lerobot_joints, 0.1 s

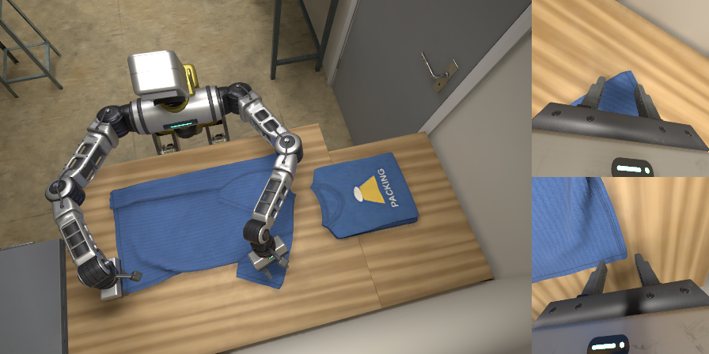R joints 101 32 -87 56 -89 100 -67, 585 -267 97, 7 0 -100, 100 1 7, 50. L joints 105 24 -101 63 -104 79 58, 655 212 93, 46 22 -86, 32 -94 -8, 52. Torso joints 232. Base. Camera 770 114 1223, -36 11 -93, 24 97 3
{"right_j1.pos": 101.2, "right_j2.pos": 32.3, "right_j3.pos": -86.5, "right_j4.pos": 55.8, "right_j5.pos": -88.8, "right_j6.pos": 99.7, "right_j7.pos": -66.6, "right_grip.pos": 45, "left_j1.pos": 105.2, "left_j2.pos": 24.2, "left_j3.pos": -100.8, "left_j4.pos": 63.2, "left_j5.pos": -103.6, "left_j6.pos": 79.1, "left_j7.pos": 57.6, "left_grip.pos": 47, "t1.pos": 232.4, "forward.pos": 0.0, "left.pos": 0.0, "turn_left.pos": 0.0}

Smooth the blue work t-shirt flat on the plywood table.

{"right_j1.pos": 100.8, "right_j2.pos": 30.7, "right_j3.pos": -86.9, "right_j4.pos": 52.5, "right_j5.pos": -88.7, "right_j6.pos": 100.3, "right_j7.pos": -68.3, "right_grip.pos": 43, "left_j1.pos": 104.6, "left_j2.pos": 19.4, "left_j3.pos": -102.2, "left_j4.pos": 58.0, "left_j5.pos": -105.6, "left_j6.pos": 81.8, "left_j7.pos": 65.7, "left_grip.pos": 44, "t1.pos": 232.4, "forward.pos": 0.0, "left.pos": 0.0, "turn_left.pos": 0.0}
